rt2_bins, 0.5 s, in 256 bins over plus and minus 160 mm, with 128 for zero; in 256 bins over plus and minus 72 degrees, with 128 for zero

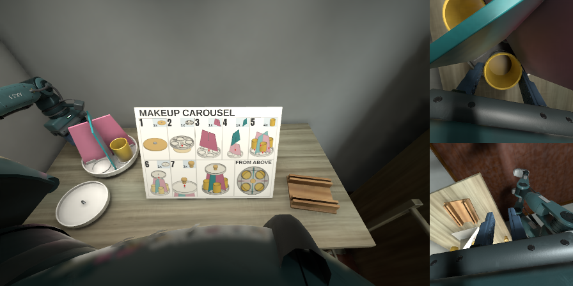R 317 -377 241, -7 25 -97, -97 -25 0, 25. L 392 622 87, 2 -27 -96, -99 -11 1, 64. Base. Head 19 48. Camera 104 26 587, 63 22 -74, 33 -95 0

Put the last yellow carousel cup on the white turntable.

0 128 128 128 128 128 128 197 140 138 184 128 128 130 108 128 128 128 128 128
